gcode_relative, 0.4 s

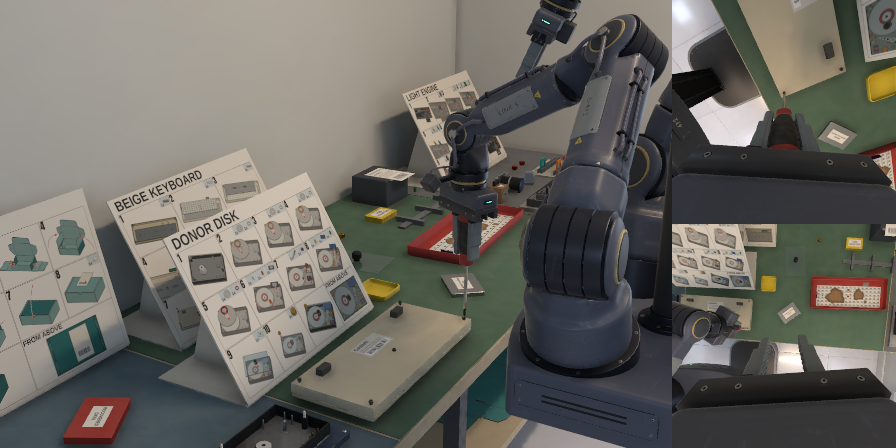R 326 -327 463, 39 5 -92, 15 -99 1, 38. L 349 -131 171, 0 -1 -100, 88 -48 0, 29. Base. Camera -235 1229 754, 50 -80 -34, -85 -53 -2

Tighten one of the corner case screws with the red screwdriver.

T1 G91 G1 X-0.3 Y-0.1 Z0.0
T2 G91 G1 X-0.6 Y0.5 Z-5.6 A0.2 B0.1 C1.7 S0.0
